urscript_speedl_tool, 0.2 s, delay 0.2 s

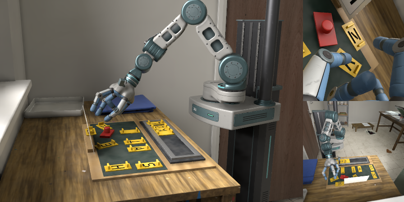R -177 373 1263, -56 76 -33, -52 -1 85, 66, tips 0 -18 157, 62 0 158, 0 67 158, 24 0 98. Camera 425, 0 24 97, 100 -1 0

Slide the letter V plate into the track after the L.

speedl(in_tool([0.000, 0.000, 0.000, 0.00, 0.00, 0.00]), a=5)
rq_move(151)
set_thumb([0.000, 0.000, 0.000])
set_index([0.000, 0.000, 0.000])
set_middle([0.000, 0.000, 0.000])
set_ring([0.000, 0.000, 0.000])
